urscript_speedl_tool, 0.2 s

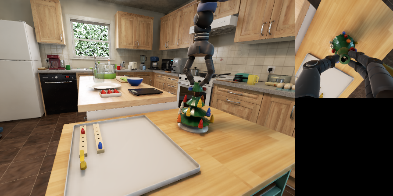R 239 85 641, 3 100 -2, 82 -3 -57, 23, tips 0 -23 176, 15 21 178, -15 23 178. Base. Camera 318, 1 26 97, 100 -3 0

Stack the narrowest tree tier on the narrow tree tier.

speedl(in_tool([-0.004, -0.003, 0.051, 0.00, 0.00, 0.00]), a=5)
rq_move(242)
set_thumb([0.000, 0.000, 0.000])
set_index([0.000, 0.000, 0.000])
set_middle([0.000, 0.000, 0.000])
set_base([0.000, 0.000, 0.00])
